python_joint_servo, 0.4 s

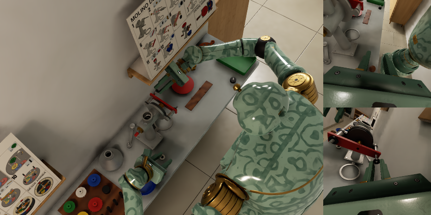R joints 70 41 -72 88 -52 41 -128, 574 -46 948, 20 95 -24, 76 0 65, 17. L joints 34 72 -33 128 -86 69 -75, 370 182 934, -1 -79 -61, -100 2 0, 37. Torso joints 269. Base. Camera -13 539 2315, 34 -34 -88, -79 -62 -7
right.servo_j([1.220, 0.714, -1.252, 1.542, -0.913, 0.708, -2.237])
right.gripper.move(0.017)
left.servo_j([0.591, 1.257, -0.582, 2.228, -1.499, 1.197, -1.311])
left.gripper.move(0.037)
torso.move(0.269)
base.move(0.000, 0.000, 0.000)

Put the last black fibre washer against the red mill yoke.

right.servo_j([1.225, 0.694, -1.261, 1.540, -0.922, 0.687, -2.217])
right.gripper.move(0.000)
